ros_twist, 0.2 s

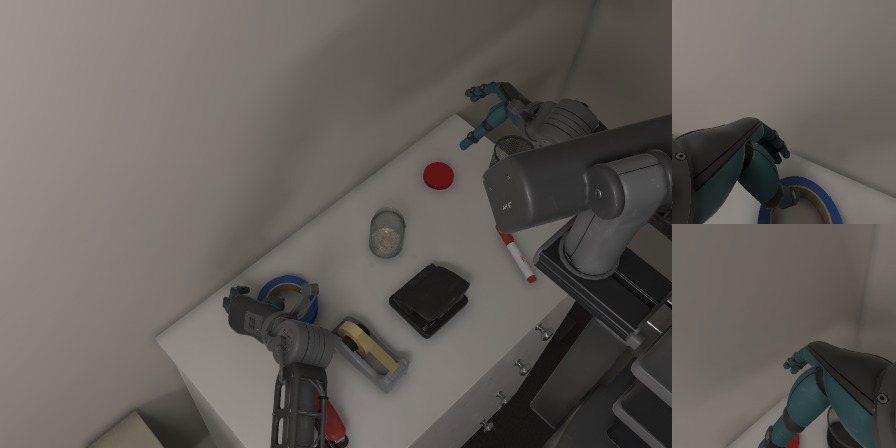R 550 -396 222, 55 39 -74, 58 -81 0, 96, tips 15 -12 123, 23 106 124, 6 106 125, -10 40 66. L 594 71 62, 41 -49 -77, -77 -64 0, 42, tips 15 -18 125, 24 -76 125, 6 -76 125, -10 -40 66. Camera 79 364 1240, 39 -36 -85, -67 -74 1

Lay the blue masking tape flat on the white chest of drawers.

right_twist: {linear: {x: 0.000, y: 0.000, z: 0.000}, angular: {x: 0.00, y: 0.00, z: 0.00}}
right_gripper: {position: 0.096}
right_thumb: {thumb_x: 0.000, thumb_y: 0.000, thumb_z: 0.000}
right_index: {index_x: 0.000, index_y: 0.000, index_z: 0.000}
right_middle: {middle_x: 0.000, middle_y: 0.000, middle_z: 0.000}
right_ring: {ring_x: 0.000, ring_y: 0.000, ring_z: 0.000}
left_twist: {linear: {x: 0.017, y: -0.005, z: -0.072}, angular: {x: -0.03, y: -0.06, z: 0.00}}
left_gripper: {position: 0.043}
left_thumb: {thumb_x: 0.000, thumb_y: 0.000, thumb_z: 0.000}
left_index: {index_x: 0.000, index_y: 0.000, index_z: 0.000}
left_middle: {middle_x: 0.000, middle_y: 0.000, middle_z: 0.000}
left_ring: {ring_x: 0.000, ring_y: 0.000, ring_z: 0.000}
